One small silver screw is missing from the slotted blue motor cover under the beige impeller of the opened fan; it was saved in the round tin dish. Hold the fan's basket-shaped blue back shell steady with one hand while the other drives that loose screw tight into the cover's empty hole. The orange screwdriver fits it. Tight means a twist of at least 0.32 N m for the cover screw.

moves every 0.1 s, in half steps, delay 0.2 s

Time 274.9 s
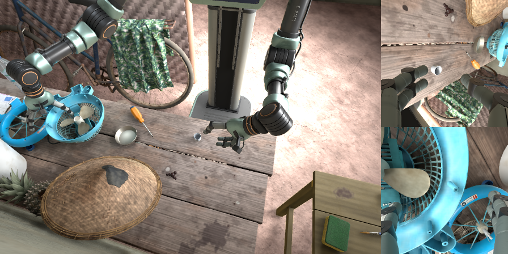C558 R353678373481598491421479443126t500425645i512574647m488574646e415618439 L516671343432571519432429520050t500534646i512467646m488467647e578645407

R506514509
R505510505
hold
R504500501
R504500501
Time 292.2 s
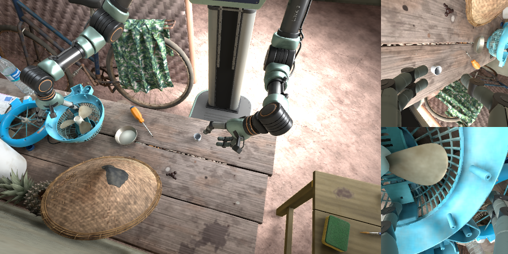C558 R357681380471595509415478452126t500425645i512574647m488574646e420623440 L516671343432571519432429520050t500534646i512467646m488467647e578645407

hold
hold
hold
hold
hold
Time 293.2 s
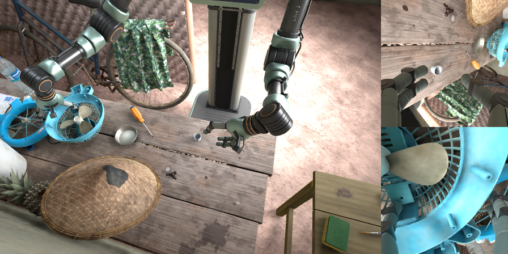C558 R357681380471595509415478452126t500425645i512574647m488574646e420623440 L516671343432571519432429520050t500534646i512467646m488467647e578645407

hold
hold
hold
hold
R502494502 L502496502
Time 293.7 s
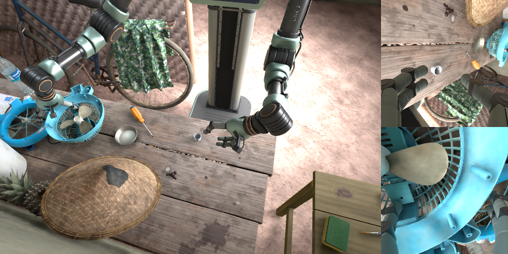C558 R357681380471595509415478452126t500425645i512574647m488574646e420623440 L516671343432571519432429520050t500534646i512467646m488467647e578645407

R502482502e500486498 L502484502e499486496
R502466502e502470498 L502468502e499468496
R502452502e500456498 L502454502e499456496
R502444502e500454498 L502446502e497454496
R502444502e498454498 L502446502e497454496
R502452502e500456498 L500454502e499456496
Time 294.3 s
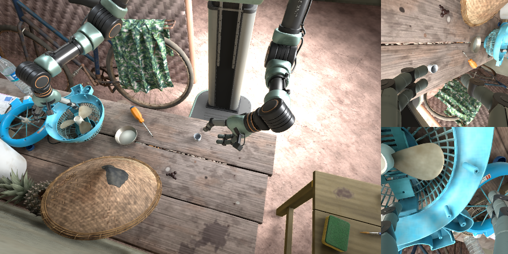C558 R357672380471595509415478452126t500425645i512574647m488574646e419615441 L516663343432571519432429520050t500534646i512467646m488467647e578637406

R502458502e502458498 L502458502e499456496
R502456502e502458498 L502458502e499456496
R504456501e502458498 L502456502e499456496
R504456501e502458498 L502458502e499456496
R502464502e503458495 L502464502e500456498
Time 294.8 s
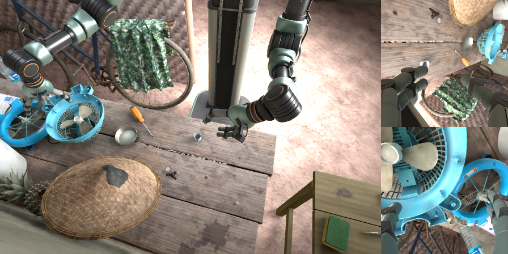C558 R357660380471595509415478452126t500425645i512574647m488574646e419604441 L516651343432571519432429520050t500534646i512467646m488467647e578626406

R502478502e503468495 L502480502e502468500
hold
hold
hold
hold
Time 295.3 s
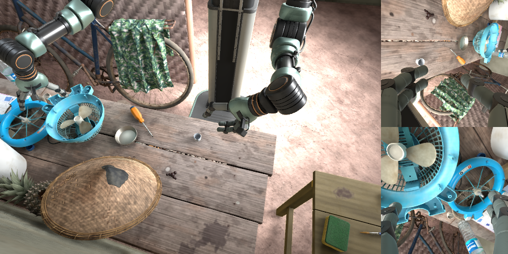C558 R357656380471595509415478452126t500425645i512574647m488574646e420598440 L516647343432571520432429520050t500534646i512467646m488467647e578620407

R500492502498502500500 L504496499
R495484505496502501500 L515498495498500498500
R489470508494504501500 L529502491497498494500
R484454513490506500500 L546504484494498491500
R479438518488506500500 L563506476492496487500
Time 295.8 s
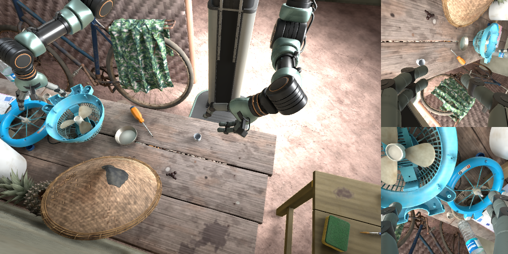C558 R356654380471595507414477454126t500425645i512574647m488574646e418597442 L518647342433572519431430520050t500534646i512467646m488467647e580620406

R477422529486506499500 L578506472491496483500
R483412542485504497500 L594508467488494480500
R505430562492500491500 L600504468488494480500
R527460581501496484500 L604502469488494478500
R536502587508496478500 L604498469488496478500
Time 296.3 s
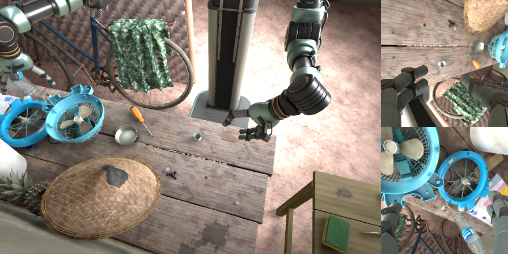C558 R351637387472596498412474461126t500425645i512574647m488574646e407588459 L537649334443582510421443523050t500534646i512467646m488467647e595619403

R536538585512496477500 L603496471488496478500
R533562581515498479500 L605496473490496477500
R526568577513498481500 L603494475490496477500
R522570577510500486500 L604490479490496477500
R521570580508500488500 L607486483492496477500
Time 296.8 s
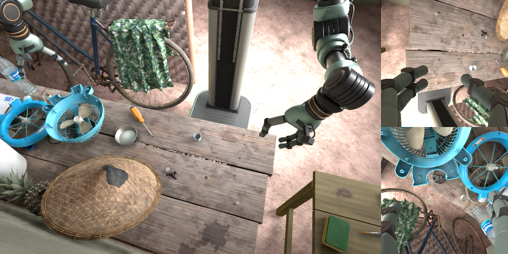C558 R360645411491599507410495456126t500425645i512574647m488574646e403578476 L567649326462593498410464524050t500534646i512467646m488467647e613614400

R519570582506502491500 L607488487492496477500
R515568585504502491500 L608494493494496477500
R511566585501502494500 L605508505498496480500
R505562584499504496500 L599520521503496483500
R492558577494506501500 L592534538507498484500
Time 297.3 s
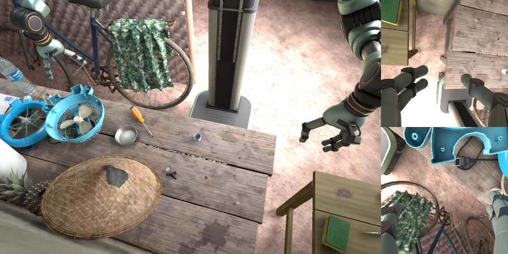C558 R364663430499599512410505457126t500425645i512574647m488574646e403573486 L592647322480598492404483523050t500534646i512467646m488467647e632604401

R474552570487510506500 L586542549510498488500
R460552568485518509500 L582548558510498490500
R454550569487524506500 L574548562511498492500
R461556576491528506500 L569548567511496494500
R472558582495528505500 L565548567511496496500
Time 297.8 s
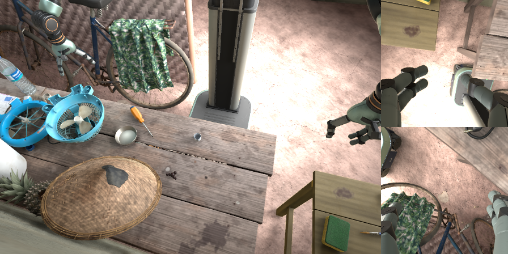C558 R357680451497600503405498469126t500425645i512574647m488574646e406573492 L618659335493600500402493520050t500534646i512467646m488467647e648593410

R489562583497528505500 L566548571512494498500
R501564585498528502500 L566548571510492500500
R514568579500526500500 L566550559505486503500
R524566567500524498500 L562548538497482505500
R531558549500520498500 L558538504487478506500
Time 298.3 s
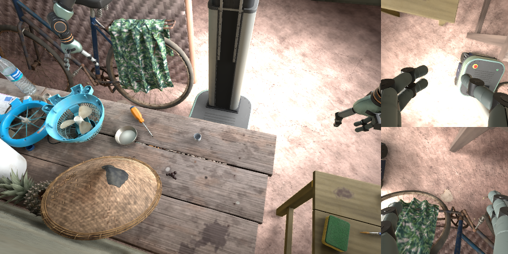C558 R354695471495600501400495492126t500425645i512574647m488574646e413586493 L633671352494599508401493513050t500534646i512467646m488467647e659581418

R533548535500516498500 L558528473480474504500
R526534520500512498500 L571524465480470500500
R519524513500508498500 L586526470481470495500
R509512504 L598526482482470493500
L603524494486470490500
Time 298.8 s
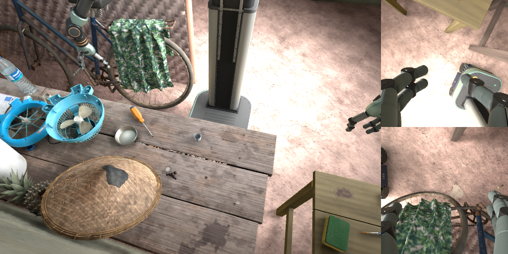C558 R361708481498600500400498508126t500425645i512574647m488574646e419595490 L653681348492599491401491489050t500534646i512467646m488467647e660578419

R500498500 L607524505488468490500
L602524512488470488500
L597524519490472488500
L594524526492472487500
L576522529492476489500
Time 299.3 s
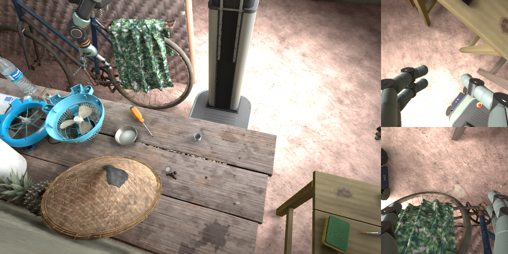C558 R362709481498600500400498508126t500425645i512574647m488574646e419595490 L680688349505598479407497463050t500534646i512467646m488467647e659581420

L562518527494480491500
L543514523497486494500
L527508515497492496500
L514504508497496496500
L505502505
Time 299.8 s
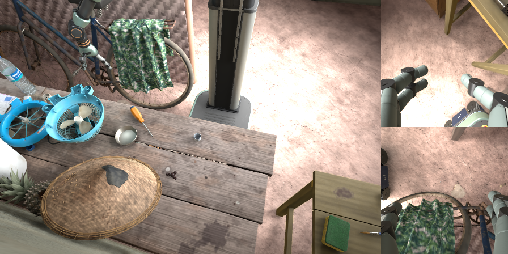C558 R362709481498600500400498508126t500425645i512574647m488574646e419595490 L695692355514596476414500449050t500534646i512467646m488467647e657584421

hold
hold
hold
hold
R498500500
L498500498
